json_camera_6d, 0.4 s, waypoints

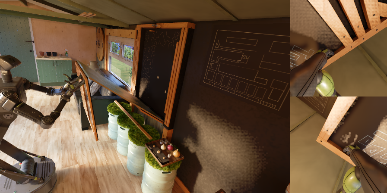R -652 -166 1366, 7 -90 -43, 86 -16 48, 96, tips 15 -36 106, 21 129 107, 2 131 108, -13 130 104, -30 124 85. L -764 -253 1545, 5 -93 -36, -88 13 -45, 96, tips 15 36 106, 21 -130 107, 3 -133 106, -13 -131 105, -31 -125 83. Base. Camera 1761, 11 -92 -37
{"right": {"position": [-0.652, -0.166, 1.366], "rotation": [0.502, 0.406, -0.764, 0.862, -0.159, 0.482], "gripper": 0.096, "thumb": [0.015, -0.036, 0.106], "index": [0.021, 0.129, 0.107], "middle": [0.002, 0.131, 0.108], "ring": [-0.013, 0.130, 0.104], "little": [-0.030, 0.124, 0.085]}, "left": {"position": [-0.764, -0.253, 1.545], "rotation": [-0.469, -0.338, 0.816, -0.882, 0.126, -0.455], "gripper": 0.096, "thumb": [0.015, 0.036, 0.106], "index": [0.021, -0.130, 0.107], "middle": [0.003, -0.133, 0.106], "ring": [-0.013, -0.131, 0.105], "little": [-0.031, -0.125, 0.083]}, "base": [0.000, 0.000, 0.000]}

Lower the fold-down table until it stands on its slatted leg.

{"right": {"position": [-0.657, -0.167, 1.358], "rotation": [0.493, 0.432, -0.755, 0.870, -0.249, 0.425], "gripper": 0.096, "thumb": [0.015, -0.036, 0.106], "index": [0.021, 0.129, 0.107], "middle": [0.002, 0.133, 0.109], "ring": [-0.013, 0.131, 0.104], "little": [-0.031, 0.124, 0.084]}, "left": {"position": [-0.773, -0.259, 1.542], "rotation": [-0.476, -0.313, 0.822, -0.878, 0.231, -0.420], "gripper": 0.096, "thumb": [0.015, 0.036, 0.106], "index": [0.021, -0.130, 0.107], "middle": [0.002, -0.130, 0.112], "ring": [-0.013, -0.131, 0.104], "little": [-0.031, -0.125, 0.083]}, "base": [0.000, 0.000, 0.000]}
